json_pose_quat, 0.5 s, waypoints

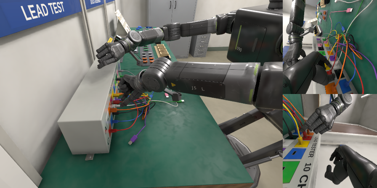R 728 84 194, 84 33 -42, -17 91 37, 6, tips 17 32 106, 18 62 108, 6 43 74, -10 40 66, -21 39 59. L 628 173 96, 64 -1 -77, 1 100 0, 12, tips 15 -28 124, 15 -66 125, 6 -44 71, -10 -41 64, -22 -39 57. Base. Camera 572 622 431, -2 -83 -56, -100 4 -2
{"right": {"position": [0.728, 0.084, 0.194], "rotation": [0.494, 0.020, 0.843, 0.210], "gripper": 0.006, "thumb": [0.017, 0.032, 0.106], "index": [0.018, 0.062, 0.108], "middle": [0.006, 0.043, 0.074], "ring": [-0.010, 0.040, 0.066], "little": [-0.021, 0.039, 0.059]}, "left": {"position": [0.628, 0.173, 0.096], "rotation": [0.342, 0.002, 0.940, -0.003], "gripper": 0.012, "thumb": [0.015, -0.028, 0.124], "index": [0.015, -0.066, 0.125], "middle": [0.006, -0.044, 0.071], "ring": [-0.010, -0.041, 0.064], "little": [-0.022, -0.039, 0.057]}, "base": [0.000, 0.000, 0.000]}

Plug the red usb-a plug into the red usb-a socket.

{"right": {"rotation": [0.493, 0.022, 0.843, 0.213], "thumb": [0.017, 0.031, 0.107], "middle": [0.006, 0.043, 0.073]}, "left": {"position": [0.627, 0.173, 0.096], "gripper": 0.010, "thumb": [0.015, -0.030, 0.124], "index": [0.015, -0.063, 0.125], "middle": [0.006, -0.044, 0.074], "ring": [-0.010, -0.041, 0.065], "little": [-0.021, -0.039, 0.059]}, "base": [0.000, 0.000, -0.001]}
